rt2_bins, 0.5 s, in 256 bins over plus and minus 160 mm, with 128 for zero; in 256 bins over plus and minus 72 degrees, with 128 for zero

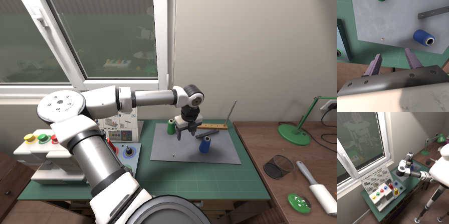R 611 -84 189, -1 0 -100, 35 -94 -1, 64. Base. Head 0 42. Camera 254 0 659, 74 0 -67, 0 -100 0

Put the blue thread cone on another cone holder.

0 149 48 106 128 127 116 106 128 128 128 128 128
